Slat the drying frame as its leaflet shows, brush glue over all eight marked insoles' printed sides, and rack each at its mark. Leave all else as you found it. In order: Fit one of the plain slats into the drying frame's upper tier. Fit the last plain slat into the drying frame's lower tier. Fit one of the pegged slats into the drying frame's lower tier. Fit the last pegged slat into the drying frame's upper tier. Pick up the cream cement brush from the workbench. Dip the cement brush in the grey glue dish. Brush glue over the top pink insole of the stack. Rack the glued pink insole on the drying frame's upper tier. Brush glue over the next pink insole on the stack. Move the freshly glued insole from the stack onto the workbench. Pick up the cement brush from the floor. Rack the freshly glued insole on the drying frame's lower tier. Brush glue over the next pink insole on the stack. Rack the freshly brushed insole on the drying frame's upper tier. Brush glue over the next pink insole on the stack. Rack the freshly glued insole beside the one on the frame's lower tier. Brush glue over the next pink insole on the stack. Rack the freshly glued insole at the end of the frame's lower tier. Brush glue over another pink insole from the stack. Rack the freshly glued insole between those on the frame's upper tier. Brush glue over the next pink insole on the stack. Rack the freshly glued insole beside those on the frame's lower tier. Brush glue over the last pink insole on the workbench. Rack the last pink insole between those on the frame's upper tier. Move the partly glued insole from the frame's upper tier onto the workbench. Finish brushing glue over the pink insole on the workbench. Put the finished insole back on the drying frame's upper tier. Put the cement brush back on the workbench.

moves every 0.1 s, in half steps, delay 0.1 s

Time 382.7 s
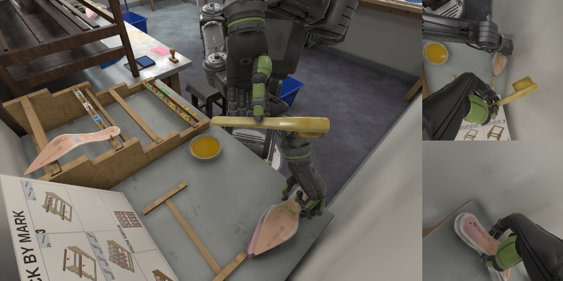C548 R553634310471592475573505432042t517517625i521574626m504574626r490540566l479539560e506584400 L518556313496534406478408468004t513462623i521445626m504442625r486442620l472435610e569542386

Rt501520497i500487497m501489497
Rt501521496m501488496
hold
hold
hold
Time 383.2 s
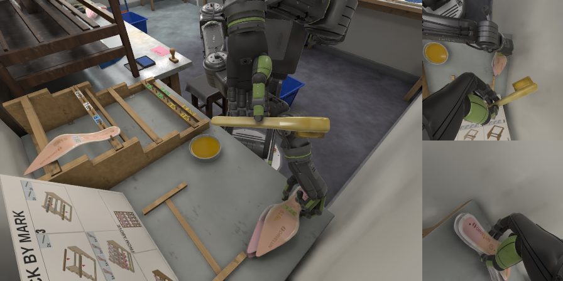C548 R553634310471592475573505432040t517517625i521573626m504571626r490540566l479539560e506584400 L518556313496534406478408468004t513462623i521445626m504442625r486442620l472435610e569542386

hold
Rt498509498i500498499m499500499
Rt498513497i500497499
Rt498517495i500495499
Rt500520494i500492498m500497499
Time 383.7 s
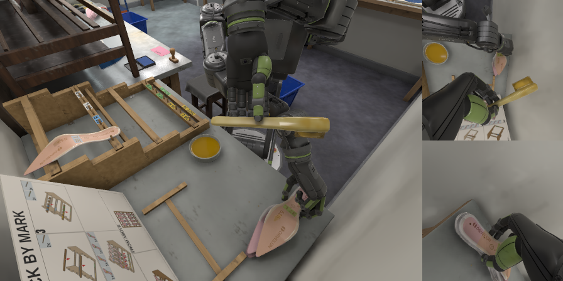C548 R552634310471592475573505432041t516519624i521574626m503575625r490540566l479539560e506584400 L517556313496534406478408468004t513462623i521445626m504442625r486442620l472435610e569542386

R500488503t500523494i499489498m501493499
R499472504t501525494i499487498m501490499
R479456508498498499500e466480497
R453448517497494500500e430470498
R422458525499490502500e400472508
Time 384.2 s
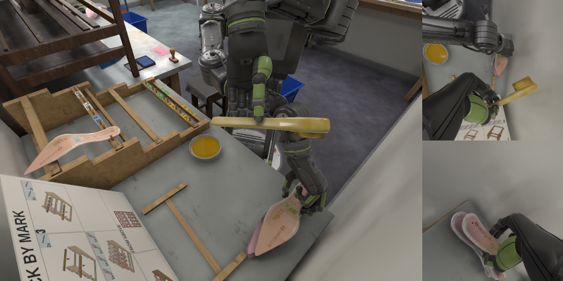C548 R548626311471592474574504433040t515521624i521576626m504576627r490540566l479539560e497579399 L518555313496534406478408468004t513462623i521445626m504442625r486442620l472435610e570542386

R401476531500488500500e388492519
R390486532498486499500e387506526
R390486532498484499500e393508537
R392488533499484502500e406516540 L503502508499504502500
R393488531497484500500e415514543 L511506515499510504500
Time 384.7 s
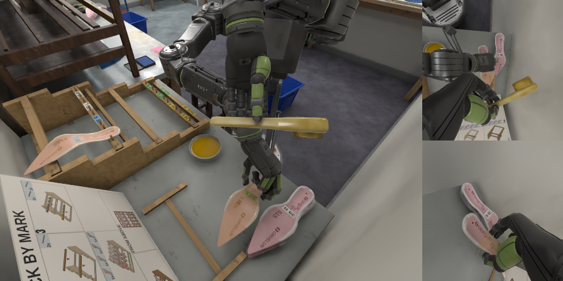C548 R519622319475592468583503444040t515521624i521576626m504576627r490540566l479539560e467579407 L517556313494533406478408469004t513462623i521445626m504442625r486442620l472435610e572542385

R393494531498482499500 L517518523500520506500e577506464
R391490530497480500500 L521522534501530508500
R393494531499480502500 L523530541499534510500
R397494530499480502500 L523532541501536511500
R418496524497484500500 L521532540501536511500
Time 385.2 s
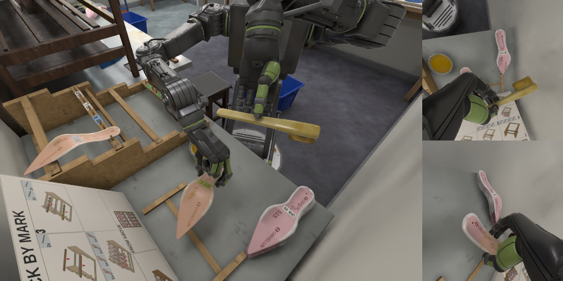C548 R490621327482591463592502460040t515521624i521576626m504576627r490540566l479539560e448583421 L520563322467531411477406475004t513462623i521445626m504442625r486442620l472435610e596546375

R443496517498490499500 L520532538499536510500
R471498509500494500500 L520532538499536510500
R492496503 L520532538501536511500
L518532537501538511500
L517532536501538511500
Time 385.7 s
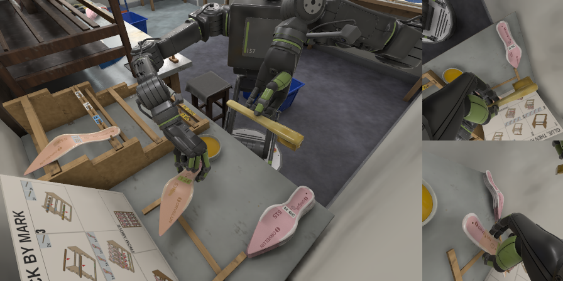C548 R482621329485591461594501465040t515521624i521576626m504576627r490540566l479539560e445584424 L523572333436526428479404483004t513462623i521445626m504442625r486442620l472435610e617557371

L511530536504536511500
L505528534506536511500
L499526531508536509500
L495526530508536509500
L491524529511534509500
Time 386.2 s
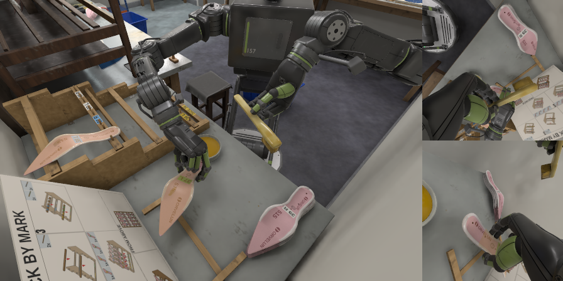C548 R482621329484591461594501465040t515521624i521576626m504576627r490540566l479539560e445584424 L523581343413522456483403484004t513462623i521445626m504442625r486442620l472435610e629568372

L488524526513534509500
L485522524513534509500
L479522524515534510500
L475520523518534507500
L473518522518534507500
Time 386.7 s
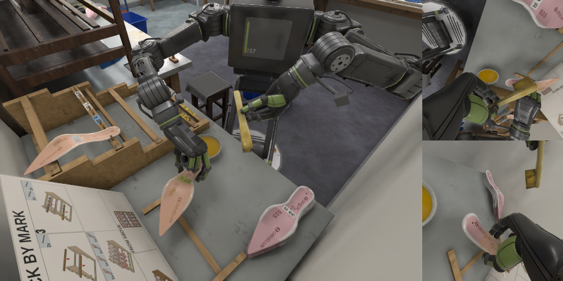C548 R482621329484591461594501465040t515521624i521576626m504576627r490540566l479539560e445584424 L517588350402519489484405475004t513462623i521445626m504442625r486442620l472435610e627578372

L472518520518532507500
L470520522518532507500
L469520521518532507500
L469520521518532507500
L469522518518532507500
